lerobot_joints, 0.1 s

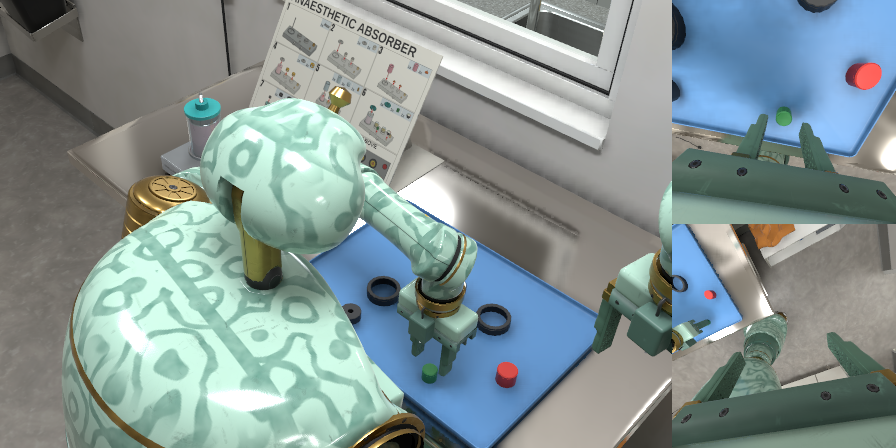R joints 141 61 -96 118 -109 141 -170, 331 -280 361, 0 0 -100, -5 -100 0, 110. L joints 78 22 -85 116 113 -117 141, 359 45 55, 0 0 -100, 16 -99 0, 43. Torso joints 356. Base. Camera -208 -497 993, 44 61 -66, 81 -58 0
{"right_j1.pos": 141.1, "right_j2.pos": 61.5, "right_j3.pos": -95.5, "right_j4.pos": 117.8, "right_j5.pos": -108.6, "right_j6.pos": 140.9, "right_j7.pos": -170.3, "right_grip.pos": 100, "left_j1.pos": 77.7, "left_j2.pos": 22.4, "left_j3.pos": -85.2, "left_j4.pos": 116.3, "left_j5.pos": 113.0, "left_j6.pos": -117.2, "left_j7.pos": 140.8, "left_grip.pos": 39, "t1.pos": 356.1, "forward.pos": 0.0, "left.pos": 0.0, "turn_left.pos": 0.0}

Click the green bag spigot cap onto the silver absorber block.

{"right_j1.pos": 141.2, "right_j2.pos": 61.4, "right_j3.pos": -95.5, "right_j4.pos": 117.8, "right_j5.pos": -108.6, "right_j6.pos": 140.9, "right_j7.pos": -170.4, "right_grip.pos": 100, "left_j1.pos": 74.8, "left_j2.pos": 22.4, "left_j3.pos": -84.7, "left_j4.pos": 115.5, "left_j5.pos": 110.5, "left_j6.pos": -117.6, "left_j7.pos": 139.9, "left_grip.pos": 39, "t1.pos": 355.7, "forward.pos": 0.0, "left.pos": 0.0, "turn_left.pos": 0.0}
